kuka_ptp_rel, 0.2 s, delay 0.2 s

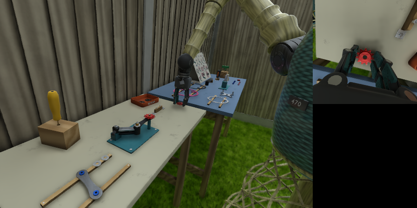R joints 161 44 -20 135 -79 -31 -20, 444 -466 38, 0 -1 -100, 86 -51 0, 45. Torso joints 593. Camera 609 414 369, -2 -93 -38, -100 0 6

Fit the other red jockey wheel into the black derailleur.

PTP_REL {A1 -3.01, A2 -3.82, A3 6.96, A4 -0.31, A5 3.46, A6 -1.37, A7 3.39}
GRIP(38.1)
